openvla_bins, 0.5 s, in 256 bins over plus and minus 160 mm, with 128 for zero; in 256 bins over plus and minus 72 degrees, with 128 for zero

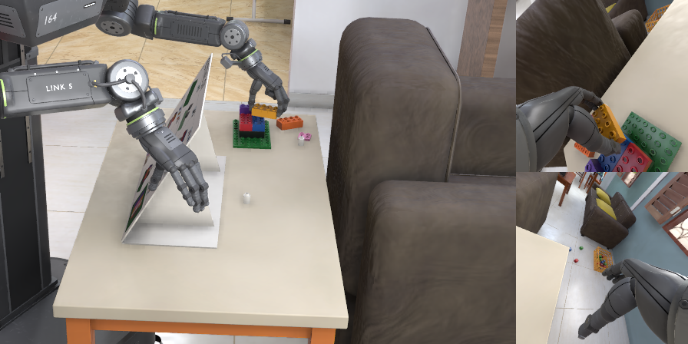R -132 36 1418, -5 89 45, 88 26 -40, 81, tips 13 -10 103, 18 89 104, 3 90 105, -11 90 102, -24 88 86. L 21 -157 2154, -6 89 45, -95 -18 24, 59, tips 12 -2 105, 20 -74 106, 6 -74 105, -8 -35 47, -18 -35 43. Base. Camera 923, 5 -89 -45

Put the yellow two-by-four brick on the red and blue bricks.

128 128 128 128 128 128 255 128 128 128 128 128 128 128 128 128 128 128 128 128 128 128 111 118 148 129 110 119 138 128 128 128 128 128 128 128 128 128 128 128 128 128 128 128 128 128 128
